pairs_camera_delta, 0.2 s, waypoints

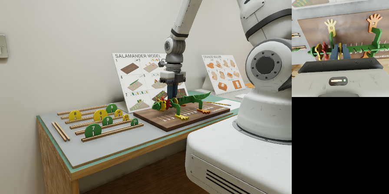R 113 7 837, -2 97 24, 80 -13 59, 14. Base. Camera 293, 2 -97 -24

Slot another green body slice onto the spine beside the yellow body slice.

position x=+0 y=-16 z=-4 | base forward=+0 left=+0 turn_left=+0.0
